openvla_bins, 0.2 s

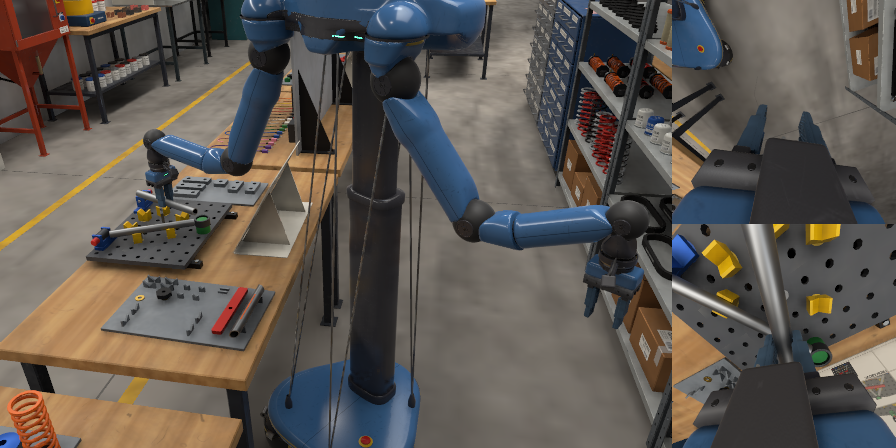R -591 -78 1977, 1 88 48, 54 -41 73, 25. L 555 189 1181, 3 88 47, 73 31 -62, 47. Base. Camera 1028, -2 -88 -48

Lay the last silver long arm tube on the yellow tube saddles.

121 109 160 127 135 131 40 128 128 128 128 128 128 128 128 128 128
